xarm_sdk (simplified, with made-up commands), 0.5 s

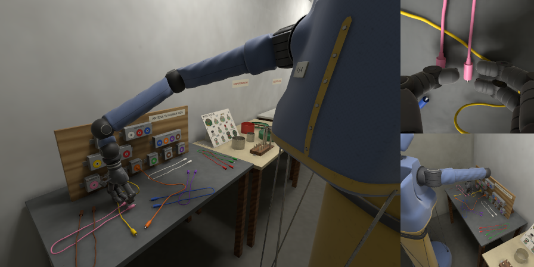R 750 -360 17, -13 3 -99, 76 -63 -12, 22, tips 0 -23 158, 15 22 160, -15 22 160. Base. Camera 501 461 610, -13 -94 -31, -99 13 0
arm.set_servo_cartesian([750.2, -359.6, 17.1, -172.9, 3.4, 50.8])
arm.set_gripper_position(124)
arm.move_thumb(0.0, -23.1, 158.4)
arm.move_index(15.2, 21.8, 159.9)
arm.move_middle(-15.2, 21.6, 160.1)
base.move(0.0, 0.0, 0.0)

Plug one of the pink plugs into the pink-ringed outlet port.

arm.set_servo_cartesian([758.0, -348.4, 5.8, -172.8, 3.4, 51.0])
arm.set_gripper_position(122)
arm.move_thumb(0.0, -23.5, 158.2)
arm.move_index(15.2, 22.0, 160.1)
arm.move_middle(-15.2, 21.4, 160.0)
base.move(-0.1, 0.0, 0.0)
